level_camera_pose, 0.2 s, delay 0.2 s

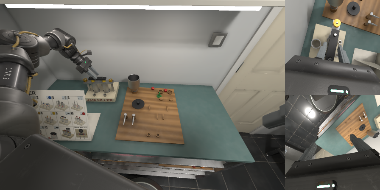R 249 156 55, -10 98 16, -83 -18 54, 110. L -324 454 620, 50 86 0, 0 0 -100, 35. Base. Head 21 46. Camera 645, 0 72 69, 100 0 0
R562539264490598516417482554110 L419614405550586500500500400035 B500500500 E500500

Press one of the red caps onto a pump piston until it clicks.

L438605407552585511522500402035 E499500
